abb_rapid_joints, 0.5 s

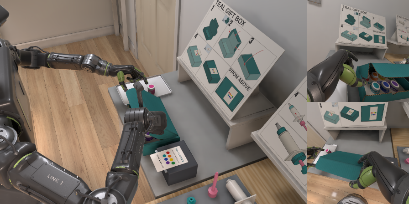R joints 84 55 -89 116 73 -48 88, 471 -87 163, -16 65 -74, 96 -6 -26, 46, tips 15 5 124, 15 88 125, 6 44 74, -10 40 66, -21 39 60. L joints 19 51 -33 115 36 -24 69, 514 142 124, 31 -75 -58, -93 -14 -33, 46, tips 15 -4 125, 15 -88 125, 6 -44 74, -10 -40 66, -21 -39 60. Torso joints 358. Base. Camera 227 -794 951, 26 68 -68, 93 -36 -1
T_ROB_R: MoveAbsJ [84.4,54.7,-88.9,115.9,73.0,-48.4,88.4], vmax, fine, tool0;
T_ROB_R: g_MoveTo 46.1;
T_ROB_R: Set_thumb [15.3,4.5,124.5];
T_ROB_R: Set_index [15.3,87.5,125.4];
T_ROB_R: Set_middle [5.8,43.8,74.4];
T_ROB_R: Set_ring [-9.9,40.5,66.1];
T_ROB_R: Set_little [-21.4,39.1,59.5];
T_ROB_L: MoveAbsJ [18.6,51.0,-32.5,115.0,35.7,-24.2,68.7], vmax, fine, tool0;
T_ROB_L: g_MoveTo 46.5;
T_ROB_L: Set_thumb [15.3,-4.5,124.5];
T_ROB_L: Set_index [14.9,-88.0,125.2];
T_ROB_L: Set_middle [6.1,-43.9,74.4];
T_ROB_L: Set_ring [-9.8,-40.1,66.0];
T_ROB_L: Set_little [-21.5,-39.1,59.7];
Set_torso [358.0];
Set_base [0.0,0.0,0.0];

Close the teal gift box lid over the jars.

T_ROB_R: MoveAbsJ [84.8,54.0,-90.3,116.5,68.2,-48.6,94.4], vmax, fine, tool0;
T_ROB_R: g_MoveTo 19.7;
T_ROB_R: Set_thumb [15.8,28.3,122.0];
T_ROB_R: Set_index [16.4,63.7,122.8];
T_ROB_R: Set_middle [5.8,43.8,71.9];
T_ROB_R: Set_ring [-9.9,40.5,64.1];
T_ROB_R: Set_little [-21.4,39.1,57.5];
T_ROB_L: MoveAbsJ [44.2,44.0,-44.9,98.4,50.6,-40.7,64.1], vmax, fine, tool0;
T_ROB_L: g_MoveTo 26.7;
T_ROB_L: Set_thumb [15.3,-15.8,124.0];
T_ROB_L: Set_index [15.3,-76.3,124.6];
T_ROB_L: Set_middle [6.1,-44.0,74.4];
T_ROB_L: Set_ring [-9.9,-40.1,65.4];
T_ROB_L: Set_little [-21.3,-39.1,59.8];
Set_base [0.1,0.0,0.0];
